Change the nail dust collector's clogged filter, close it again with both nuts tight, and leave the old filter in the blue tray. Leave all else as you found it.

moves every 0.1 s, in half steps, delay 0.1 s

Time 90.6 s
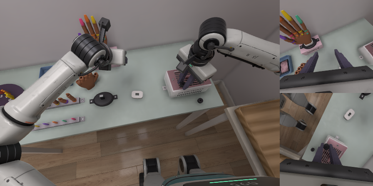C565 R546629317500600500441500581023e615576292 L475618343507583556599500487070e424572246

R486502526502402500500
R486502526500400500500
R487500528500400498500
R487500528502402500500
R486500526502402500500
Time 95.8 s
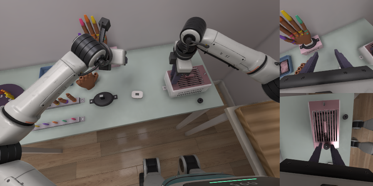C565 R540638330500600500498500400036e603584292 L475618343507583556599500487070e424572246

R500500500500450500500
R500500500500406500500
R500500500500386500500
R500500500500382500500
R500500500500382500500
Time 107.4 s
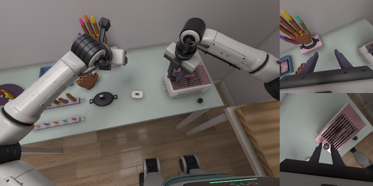C565 R540639330500600500579500439036e604582292 L475618343507583556599500487070e424572246

R500500500500382500500
R500500500500382500500
R500500500500382500500
R500500500500382500500
R500500500500382500500
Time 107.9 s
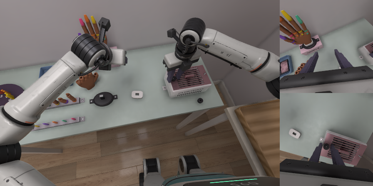C565 R540639330500600500589500545036e604581292 L475618343507583556599500487070e424572246

R500500500500382500500
R500500500500382500500
R500498500500382500500e498504500
R500498500500382500500
R500500500498382500500
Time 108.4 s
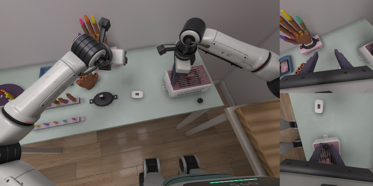C565 R540639330500600500498500600036e604580292 L475618343507583556599500487070e424572246

R500500500498384500500
R500500500500382500500
R500500500500382500500
R500500500500382500500
R500500500500382500500
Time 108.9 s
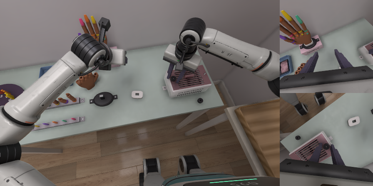C565 R540639330500600500409500542036e604579292 L475618343507583556599500487070e424572246

R500500500500382500500
R500500500500382500500
R500500500500392500464
R500500500500432500500
hold
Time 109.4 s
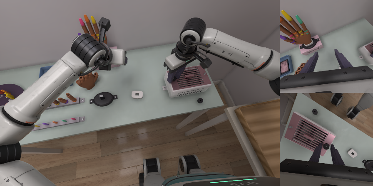C565 R540639329500600500418500442036e604579292 L475618343507583556599500487070e424572246

hold
hold
R500500500500500500500
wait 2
R500500500500550500500
R500500500500600500500
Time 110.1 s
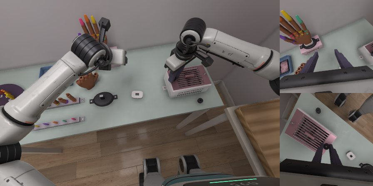C565 R540639330500600500421500439025e604579292 L475618343507583556599500487070e424572246

R500500500500616500500
R500500500500618500500
R500500500500618500500
R500500500500618500500
R500500500500618500500
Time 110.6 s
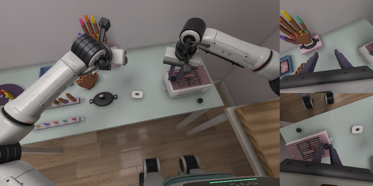C565 R540639330500600500407500538025e604579292 L475618343507583556599500487070e424572246

R500500500500618500500e500510502
R500500500500618500500
R500500500500618500500
R500500500500618500500
R500500500500618500500
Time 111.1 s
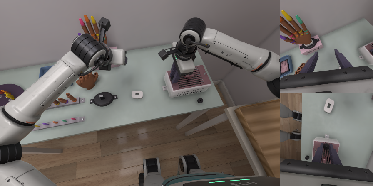C565 R540639330500600500494500600025e604580292 L475618343507582556599500487070e424573246

R500500500500618500500
R500500500500618500500
R500500500500618500500
R500500500500618500500
R500500500500618500500
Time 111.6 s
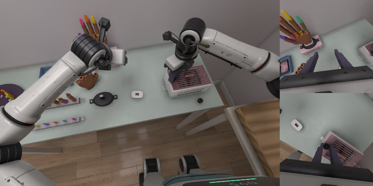C565 R540639330500600500587500549025e604581292 L475618343507583556599500487070e424573246

R500500500500618500500e498510500
R500500500500618500500
R500500500500618500500
R500500500500620500500
R500500502500622500500
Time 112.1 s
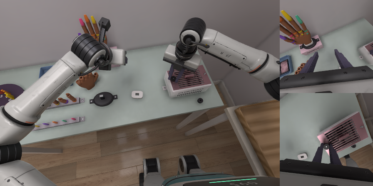C565 R540639329500600500583500444024e604583292 L475618343507583556599500487070e424573246

R500500500500622500500
R500500500500612500500
R500500500500570500500
R500500500500526500500
hold
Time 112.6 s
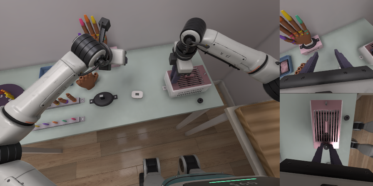C565 R540639330500600500501500400025e604584292 L475618343507583556599500487070e424573246

hold
R500500500500502500513
hold
hold
hold
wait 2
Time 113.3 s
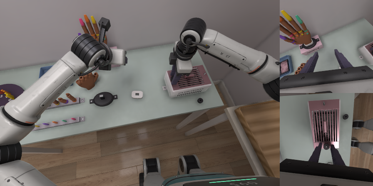C565 R540639330500600500498500400038e604584292 L475618343507583556599500487070e424573246

R500488500
R500466500
R510454494500482500500
R528458484500448500500
R547474476500422500500e554478504
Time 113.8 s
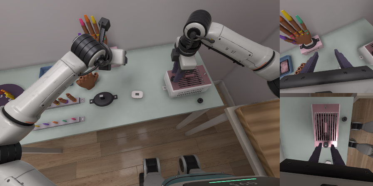C565 R541632329500600500509500400038e604581292 L475618343507583556599500487070e424573246

R554488471500408500500e567480501
R556498470500404498500e570480498 Le502494500
R559502468498402498500e569492493
R559498468498402500506e563498492
R557502468498402500500
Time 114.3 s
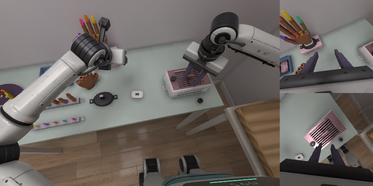C565 R556629320500600501583500444038e622576291 L475617343507582556599500487070e424571246

R556502470498402500500
R556500470498402500500
R554508469500404500500
R552526471500408500500
R540548478498430498500
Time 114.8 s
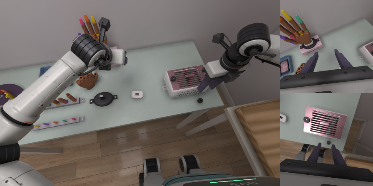C565 R572631311499600501594500533044e640578287 L475618343507582556599500487070e424572246

R521570490498466498500
R507576497498490500500
R500568500500498500500
R498544500
R498518500
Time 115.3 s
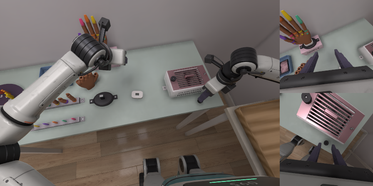C565 R576648309500600500584500555044e646587283 L475618343507583556599500487070e424572246

R500504500
hold
hold
R500520500
R502542500
R502548502
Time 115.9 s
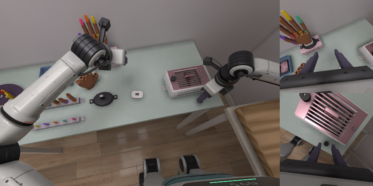C565 R576651309500600500584500555044e646589283 L475618343507583556599500487070e424572246

R500538500
R498520500
R500506500
hold
R500500500500500500460
R500500500500500500460
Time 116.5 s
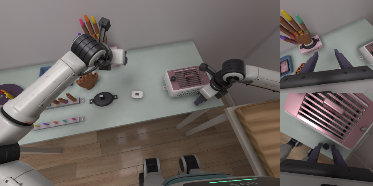C565 R576659309500600500584500555044e646593282 L475618343507583556599500487070e424572246

R500500500500500500460
hold
R500500500500500500469
hold
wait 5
R500472500
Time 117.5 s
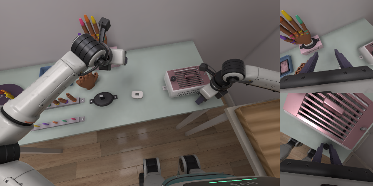C565 R576660309500600500584500555025e646593282 L475618343507583556599500487070e424572246

R500442500
R500416500
R500402500498496500500
R501402506498478500500
R501414515500456500500
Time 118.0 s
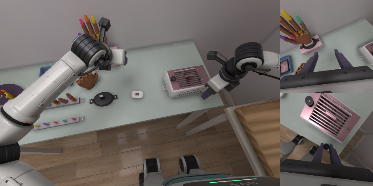C565 R576640310500600500582500557025e646585284 L475618343507583556599500487070e424572246

R503446523500430500500
R504476530500408500500
R503492533500398500500
R503498533500396500500
R503500533502394500500
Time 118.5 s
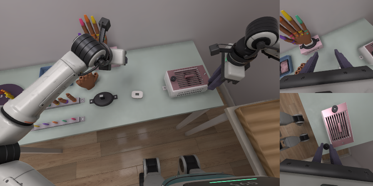C565 R577629317500600499518501598025e643579285 L475618343507583556599500487070e424572246

R505502534502394500500
R505502534502396500500
R503500533500396500500
R503500531500394498500
R503500531502394498500
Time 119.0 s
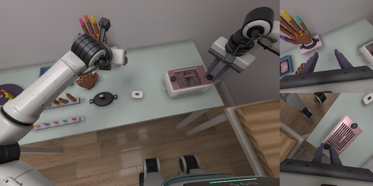C565 R578629326500600499427500568025e640579286 L475618343507583556599500487070e424572246

R503500533502396500500
R505500534500396500500
R505502534500394500500
R504506530500400500500
R502518519502432500500
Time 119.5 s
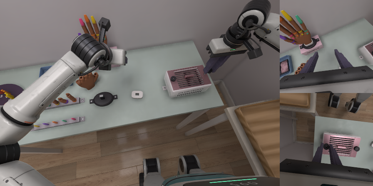C565 R579630335500600499403500476025e636578288 L475618343507583556599500487070e424572246

R500530510502468500500
R501522504
R500508500500498500500
hold
hold
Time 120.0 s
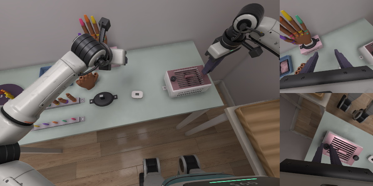C565 R579634337500600500411500454025e635580288 L475618343507583556599500487070e424572246

R502502500
R500506500
R500512500
R500512500
R500508500
hold
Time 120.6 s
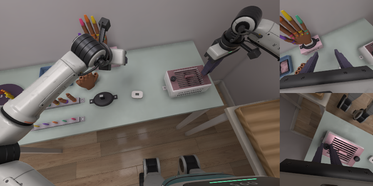C565 R579636337500600500411500454025e635581288 L475618343507583556599500487070e424572246

hold
hold
R500508500
R500514500500508500500
R502510500500550500500
R500502500500594500500
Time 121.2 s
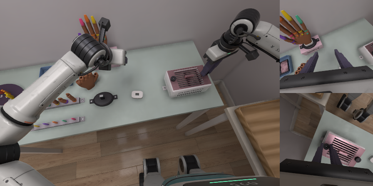C565 R579638337500600500410500456025e635582288 L475618343507583556599500487070e424572246

R500502500500614500500
R500502500500616500500
R500502500500618500500
R502502500500618500500
R502502500500618500500
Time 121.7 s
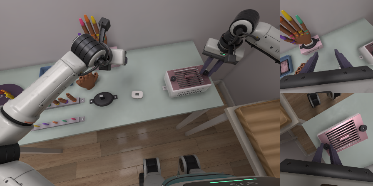C565 R579638337500600500415500553025e635582288 L475618343507583556599500487070e424572246

R500502500500618500500
R500502500500618500500
R500502500500618500500
R502502500500618500500
R502502500500618500500
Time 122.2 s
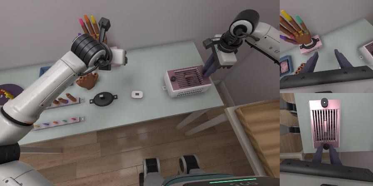C565 R579638337500600500511500599025e635584288 L475618343507583556599500487070e424572246

R502500500500618500500
R500500500500618500500
R500500500500618500500
R500500500500618500500
R500500500500618500500
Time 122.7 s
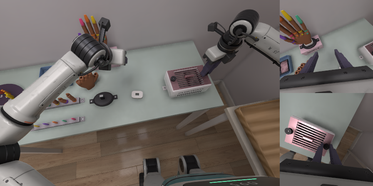C565 R579638337500600500594500533025e635585288 L475618343507583556599500487070e424572246

R500500500500618500500
R500500500500618500500
R500500500500618500500
R500500500500618500500
R500500500500618500500
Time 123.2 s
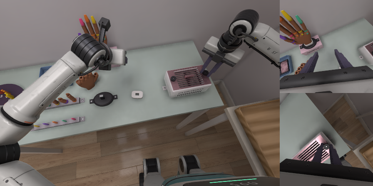C565 R579638337500600500570500429025e634586288 L475618343507583556599500487070e424572246

R500500500500618500500
R500500500500610500511
R500498500500570500500
hold
hold
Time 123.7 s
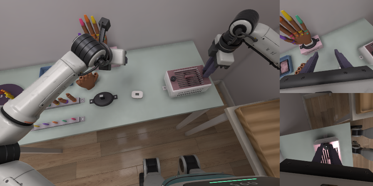C565 R579638337500600500481500402025e634588288 L475618343507583556599500487070e424572246

hold
hold
R502502500500492500500
R500502500500450500500
R500500500500406500500
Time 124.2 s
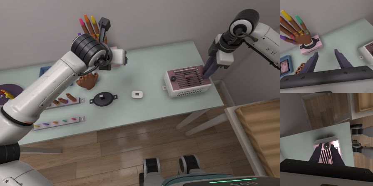C565 R579638337500600500483500402036e634588288 L475618343507583556599500487070e424572246

R500498500500386500500
R500500500500382500500
R500502500500382500500
R500500500500382500500
R500498500500382500500
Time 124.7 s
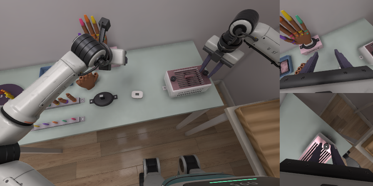C565 R579639337500600500575500434036e634586288 L475618343507583556599500487070e424572246

R500500500500382500500
R500502500500382500500
R500500500500382502500
R500500500500382502500
R500500500500382500500
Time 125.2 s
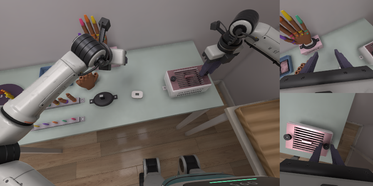C565 R579638337500600500592500539036e635584288 L475618343507583556599500487070e424572246

R500500500500382500500
R500498500500384500500
R500500500500384500500
R500500500500382500500
R500500500500382500500
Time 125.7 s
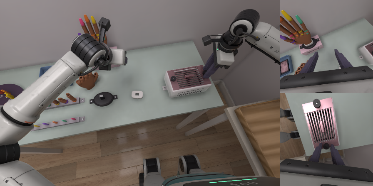C565 R579638337500600500506500600036e635583288 L475618343507583556599500487070e424572246

R500500500500382500500
R500500500500382500500
R500500500500382500500
R500500500500382500500
R500500500500390500464
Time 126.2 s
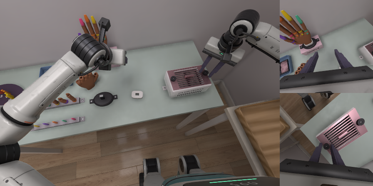C565 R579638337500600500412500548036e635582288 L475618343507583556599500487070e424572246

R500500500500432500500
hold
hold
R502500500500500498500
hold
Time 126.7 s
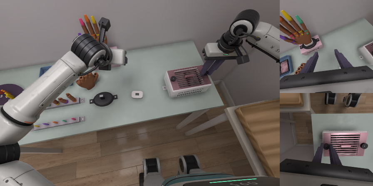C565 R579638337500600500400500498024e636582288 L475618343507583556599500487070e424572246

hold
hold
hold
R500500500500550500500
R500500500500600500500
R500500500500616500500
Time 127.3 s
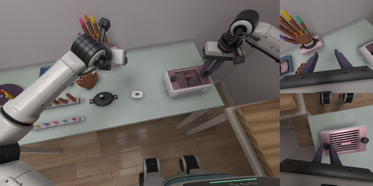C565 R579638337500600500403500523023e635582288 L475618343507583556599500487070e424572246

R500500500500618500500
R502500500500618500500
R502500500500618500500
R500500500500618500500
R500500500500618500500
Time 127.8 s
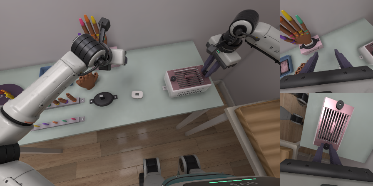C565 R579638337500600500478500598023e635582288 L475618343507583556599500487070e424572246

R500500500500618500500
R500500500500618500500
R500500500500618500500
R500500500500618500500
R502500500500618500500
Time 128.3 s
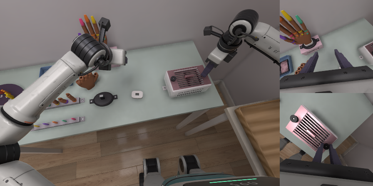C565 R579638337500600500579500562023e635584288 L475618343507583556599500487070e424572246

R500500500502618500500
R500500500502618500500
R500500500500618500500
R500500500500618500500
R500500500500618500500
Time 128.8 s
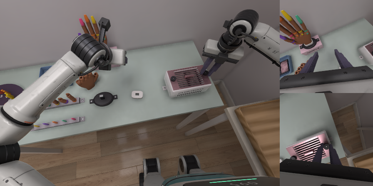C565 R579639337500600500590500456023e634585288 L475618343507583556599500487070e424572246

R500500500500618500500
R500500500500618500500
R500500500500618500500
R500500500500610500513
R500500500500568500500
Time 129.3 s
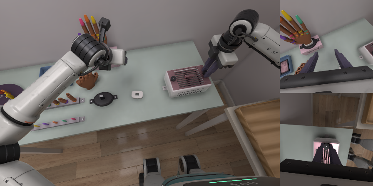C565 R579639337500600500500500400023e634587288 L475618343507583556599500487070e424572246

R500500500500524500500
hold
hold
hold
R500500500500492500500
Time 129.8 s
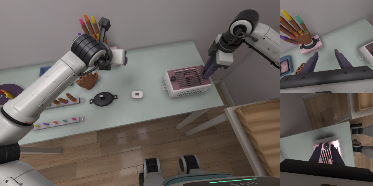C565 R579639337500600500480500402036e634587288 L475618343507583556599500487070e424572246

R500500500500450500500
R500500500500406500500
R502500500500386500500
R502500500500382500500
R500500500502382500500
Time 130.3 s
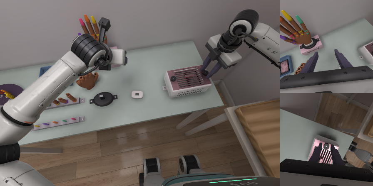C565 R579639337500600499548499412036e634586288 L475618343507583556599500487070e424572246

R500500500502382500500
R500500500500382500500
R498500500500382500500
R498500500500382500500
R500500500500382500500
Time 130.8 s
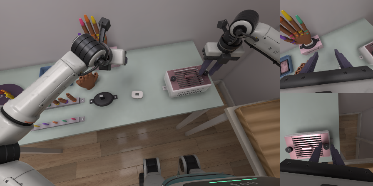C565 R579639337500600500600500506036e635584288 L475618343507583556599500487070e424572246

R500500500500382500500
R500500500500382500500
R500500500500382500500
R502500500500382500500
R500500500500382500500
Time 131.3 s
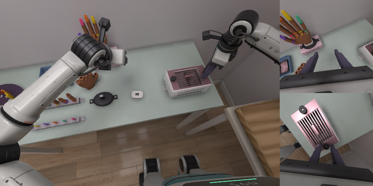C565 R579639337500600500538500593036e635583288 L475618343507583556599500487070e424572246

R500500500500382500500
R500500500500382500500
R500500500500382500500
R500500500500382500500
R500500500500382500500
